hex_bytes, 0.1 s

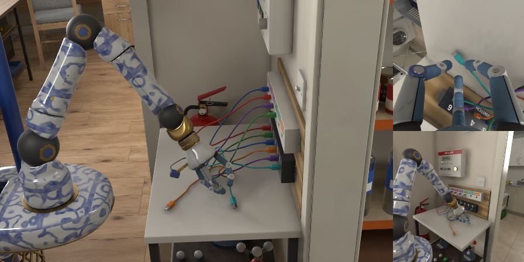R 25 846 1213, 54 79 -30, 16 25 95, 27, tips 0 -21 146, 18 11 146, -18 11 146. Base. Camera 1763, -3 48 88, 100 6 0

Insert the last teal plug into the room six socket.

7F880C85F81A8007F0CFF800800800800800800800800800800800800
